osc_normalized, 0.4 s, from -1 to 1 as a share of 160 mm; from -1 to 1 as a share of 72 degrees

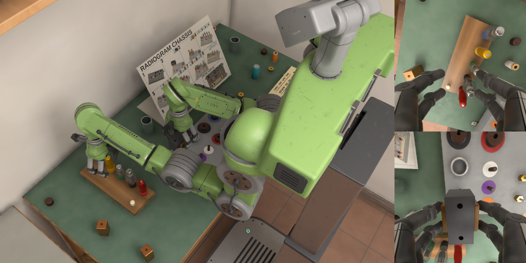R 434 30 154, -1 0 -100, -100 0 1, 51, tips 18 -34 146, 18 34 146, -18 34 146, -18 -33 146. L 552 282 184, 0 -1 -100, 33 -94 0, 50, tips 18 33 147, 18 -33 147, -18 -33 147, -18 33 147. Base. Camera -115 659 1341, 35 -47 -81, -79 -61 1

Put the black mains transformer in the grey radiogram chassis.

[0.003, -0.001, -0.209, 0.000, 0.000, 0.000, 0.42, 0.000, 0.000, 0.000, 0.000, 0.000, 0.000, 0.000, 0.000, 0.000, 0.000, 0.000, 0.000, 0.000, 0.000, 0.000, 0.000, 0.000, 0.000, 0.20, 0.000, 0.000, 0.000, 0.000, 0.000, 0.000, 0.000, 0.000, 0.000, 0.000, 0.000, 0.000, 0.000, 0.000, 0.000]
